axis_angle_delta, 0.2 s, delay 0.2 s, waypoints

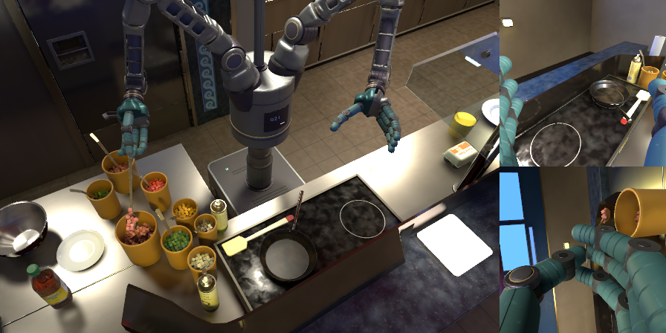R 270 -762 1248, 89 -40 -21, -20 9 -98, 0, tips 0 -8 230, 37 -3 228, 0 17 236, -37 -3 228. L 676 71 1285, 65 -76 -7, -76 -65 2, 202, tips 0 120 232, 37 -117 234, 0 -117 234, -37 -117 234. Camera 1389 -845 2359, -56 31 -77, 49 87 0

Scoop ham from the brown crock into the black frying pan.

right position: -1.2 -0.7 1.8; rotation: -0.40 -0.70 0.59 4.3; thumb: 0.0 1.7 -0.9; index: 0.0 -0.1 0.0; middle: 0.0 -2.6 -1.1; ring: 0.0 -0.1 0.0
left position: 0.0 0.1 0.0; rotation: -0.45 -0.51 0.73 0.1
